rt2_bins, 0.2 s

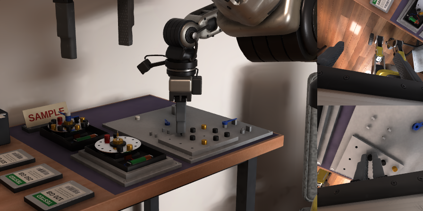R 402 -111 889, 0 0 -100, 50 -86 0, 11. L 298 271 1142, 0 0 -100, 0 -100 0, 110. Base. Camera -190 824 1266, 55 -79 -28, -82 -57 -1

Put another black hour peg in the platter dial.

0 138 145 143 128 128 115 236 128 128 128 128 128 128 0 128 128 128
